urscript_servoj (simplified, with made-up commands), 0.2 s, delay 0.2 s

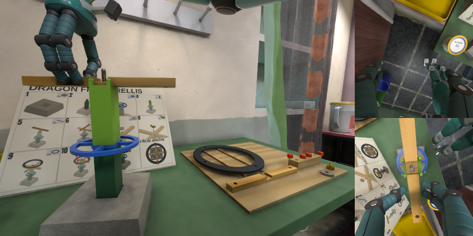R joints 119 48 -79 80 -67 98 99, 490 -82 280, -3 1 -100, -77 63 3, 29, tips 0 -23 146, 12 22 147, -12 23 147. L joints -26 147 48 52 -49 111 -87, 443 417 428, 0 0 -100, 0 -100 0, 126, tips 0 75 145, 12 -74 147, -12 -74 147. Torso joints 471. Base. Head -40 6. Camera 178 -59 229, 76 -64 -10, -64 -76 0
right: servoj([2.0723, 0.8341, -1.3745, 1.4008, -1.1609, 1.7103, 1.7275])
right: rq_move(197)
right: set_thumb([0.000, -0.023, 0.146])
right: set_index([0.012, 0.022, 0.147])
right: set_middle([-0.012, 0.023, 0.147])
left: servoj([-0.4618, 2.5597, 0.8421, 0.9011, -0.8556, 1.9359, -1.5143])
left: rq_move(0)
left: set_thumb([0.000, 0.075, 0.145])
left: set_index([0.012, -0.074, 0.147])
left: set_middle([-0.012, -0.074, 0.147])
set_torso([0.471])
set_base([0.000, 0.000, 0.0000])
set_head([-0.6999, 0.1052])

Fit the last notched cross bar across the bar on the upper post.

right: servoj([2.1245, 0.9042, -1.3382, 1.4075, -1.1162, 1.7986, 1.6776])
right: rq_move(182)
right: set_thumb([0.000, -0.027, 0.146])
right: set_index([0.012, 0.026, 0.147])
right: set_middle([-0.012, 0.026, 0.147])
left: servoj([-0.4606, 2.5603, 0.8424, 0.9031, -0.8553, 1.9359, -1.5118])
